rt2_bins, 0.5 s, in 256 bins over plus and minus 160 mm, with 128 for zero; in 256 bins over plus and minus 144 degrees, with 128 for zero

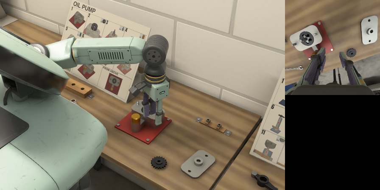R 588 -34 118, 0 0 -100, -40 -92 0, 42. Base. Camera -171 -541 914, 64 46 -62, 59 -81 0

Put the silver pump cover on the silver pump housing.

0 126 38 111 128 128 130 166 128 128 128
